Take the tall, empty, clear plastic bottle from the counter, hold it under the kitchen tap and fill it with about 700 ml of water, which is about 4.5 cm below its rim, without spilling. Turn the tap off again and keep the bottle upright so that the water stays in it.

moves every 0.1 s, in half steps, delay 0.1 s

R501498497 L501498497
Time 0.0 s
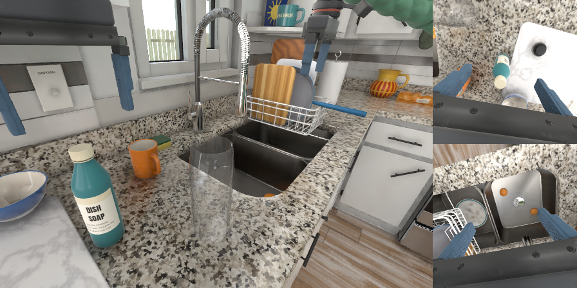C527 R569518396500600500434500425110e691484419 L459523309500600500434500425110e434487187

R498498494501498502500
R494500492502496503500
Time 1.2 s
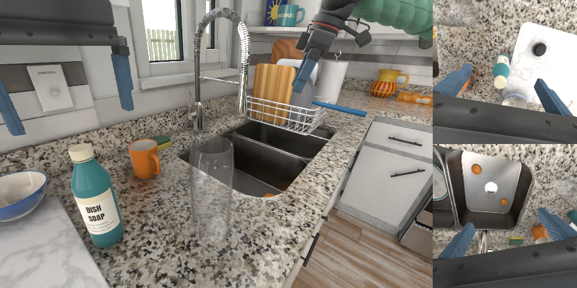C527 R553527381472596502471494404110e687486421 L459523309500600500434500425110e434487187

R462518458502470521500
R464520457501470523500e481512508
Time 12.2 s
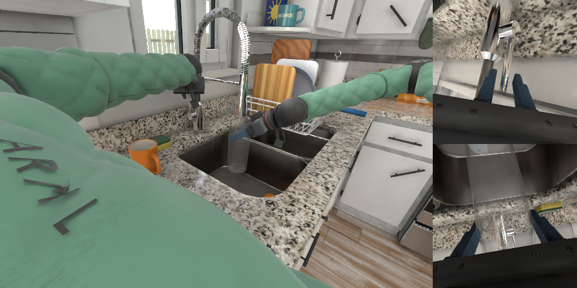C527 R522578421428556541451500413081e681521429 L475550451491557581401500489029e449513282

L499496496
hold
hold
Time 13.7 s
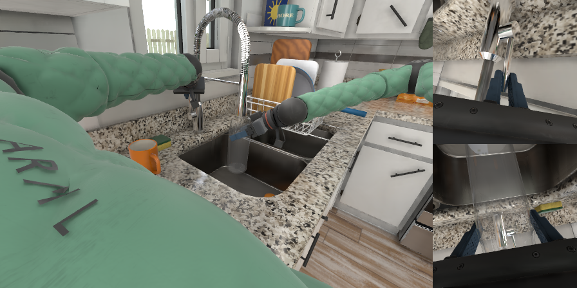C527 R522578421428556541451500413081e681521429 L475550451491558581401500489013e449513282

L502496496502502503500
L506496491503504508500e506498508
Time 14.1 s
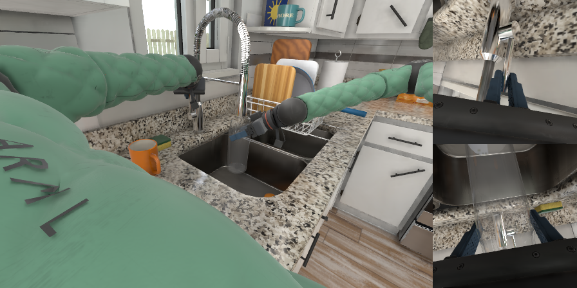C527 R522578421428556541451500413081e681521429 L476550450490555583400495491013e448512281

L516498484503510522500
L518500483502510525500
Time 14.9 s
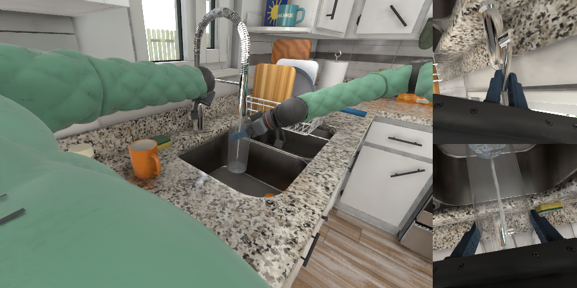C527 R522578421428556541451500413081e681521430 L483552444485547587408460506012e446510278

L511508488499510527500
L509506489498508523500
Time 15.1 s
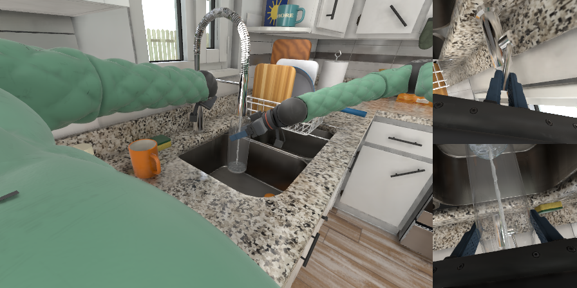C527 R522578421428556541451500413081e681521430 L484553443485545588413451510012e446508277

L506502491498504518500
hold
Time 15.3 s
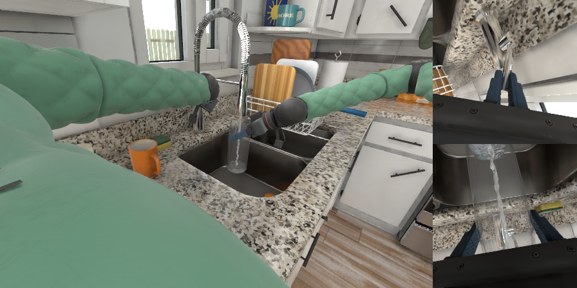C527 R522578421428556541451500413081e681521430 L485554442484544588418445513012e446508277

L501496497501500504500
hold
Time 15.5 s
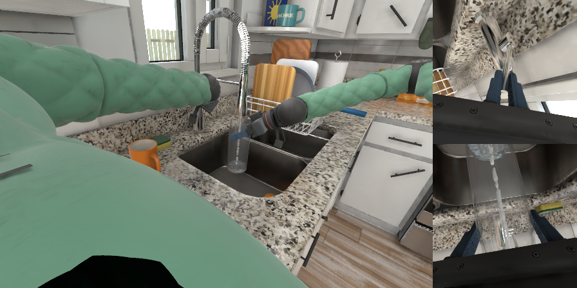C527 R522578421428556541451500413081e681521430 L485555442484544588419443513012e447507277

hold
L498496497
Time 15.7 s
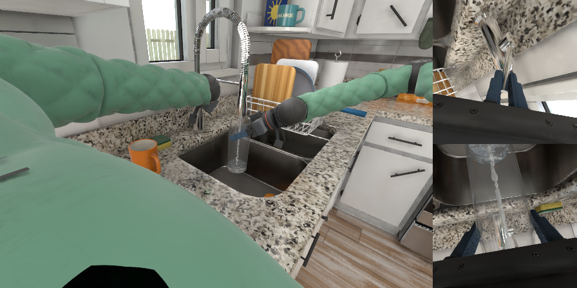C527 R522578421428556541451500413081e681521430 L485555442484544588419443513012e447507277

hold
hold
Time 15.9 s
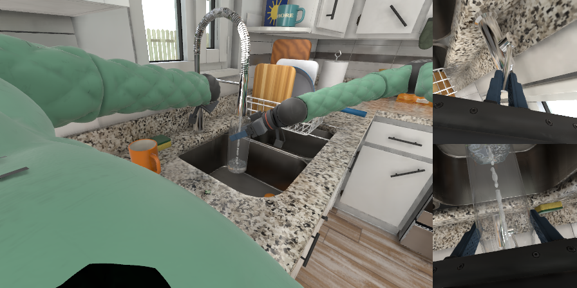C527 R522578421428556541451500413081e681521430 L485555442484544588419443513012e447507277

hold
hold
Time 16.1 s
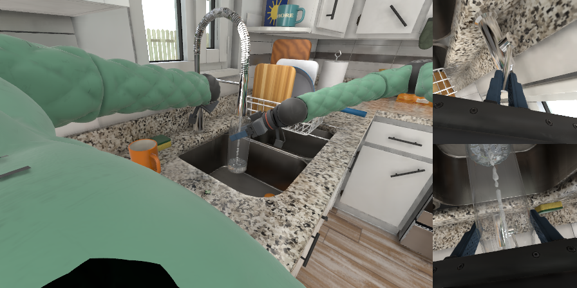C527 R522578421428556541451500413081e681521430 L485555442484544588419443513012e447507277

L499496498
hold
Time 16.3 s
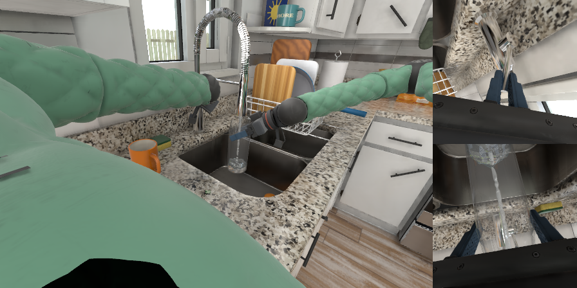C527 R522578421428556541451500413081e681521430 L485555442484544588419443513012e447507277

hold
hold
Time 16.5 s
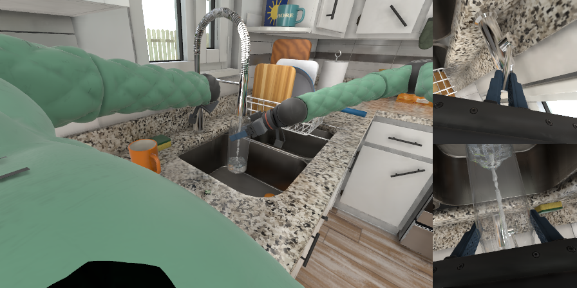C527 R522578421428556541451500413081e681521430 L485555442484544588419443513012e447507277

hold
hold
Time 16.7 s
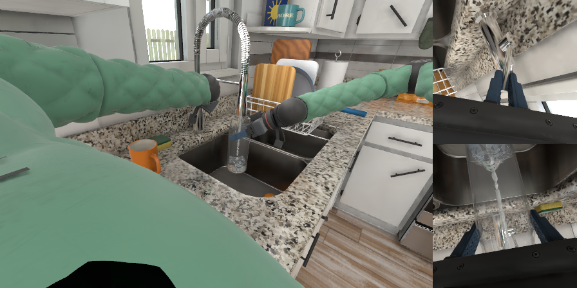C527 R522578421428556541451500413081e681521430 L485555442484544588419443513012e447507277

hold
hold
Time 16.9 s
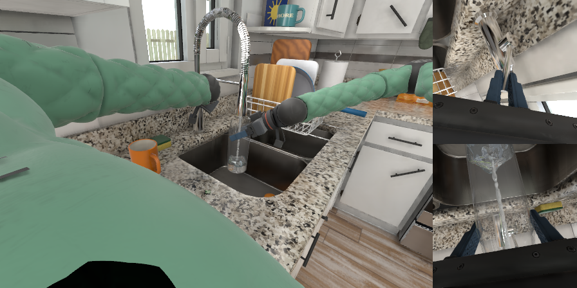C527 R522578421428556541451500413081e681521430 L485555442484544588419443513012e447507277

hold
hold
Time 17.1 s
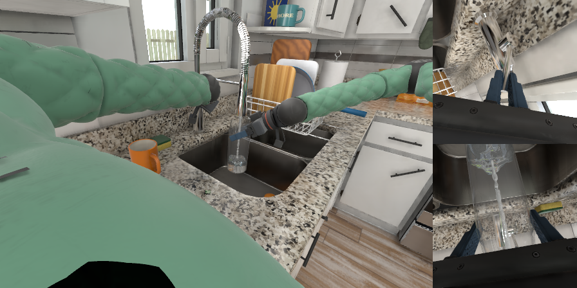C527 R522578421428556541451500413081e681521430 L485555442484544588419443513012e447507277

hold
hold
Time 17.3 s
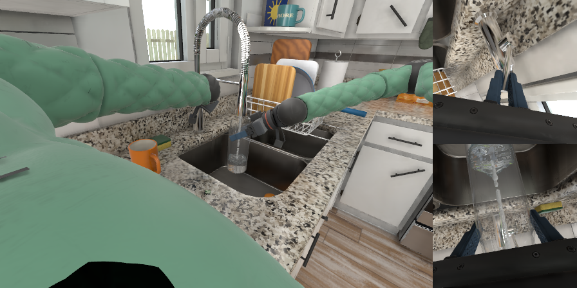C527 R522578421428556541451500413081e681521430 L485555442484544588419443513012e447507277

hold
hold
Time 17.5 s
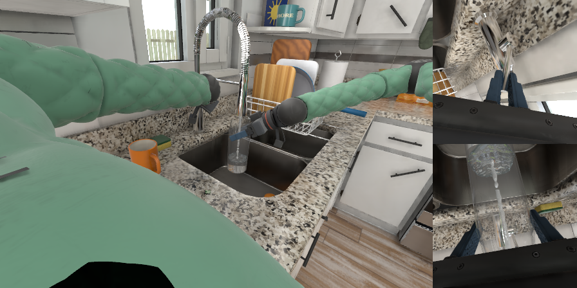C527 R522578421428556541451500413081e681521430 L485555442484544588419443513012e447507277

hold
hold
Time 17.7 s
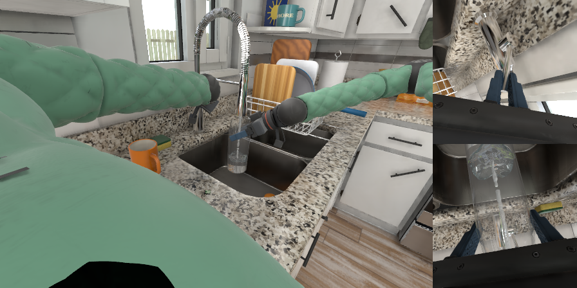C527 R522578421428556541451500413081e681521430 L485555442484544588419443513012e447507277

hold
hold
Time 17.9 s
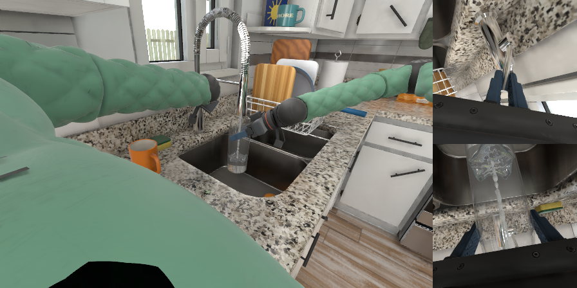C527 R522578421428556541451500413081e681521430 L485555442484544588419443513012e447507277

hold
hold
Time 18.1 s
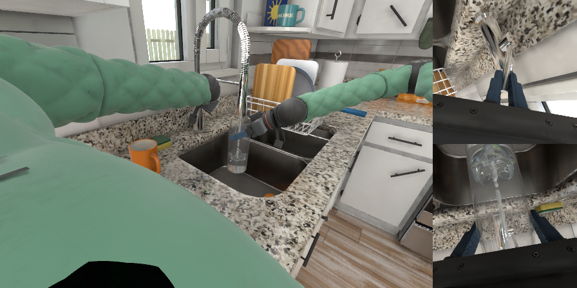C527 R522578421428556541451500413081e681521430 L485555442484544588419443513012e447507277

hold
hold
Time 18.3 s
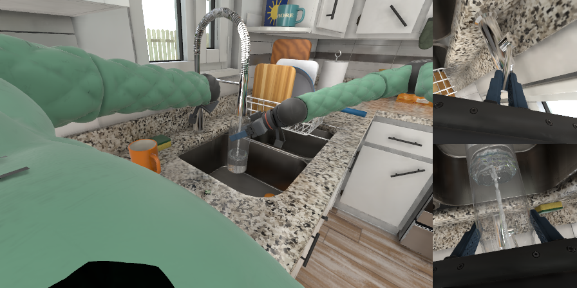C527 R522578421428556541451500413081e681521430 L485555442484544588419443513012e447507277

hold
hold
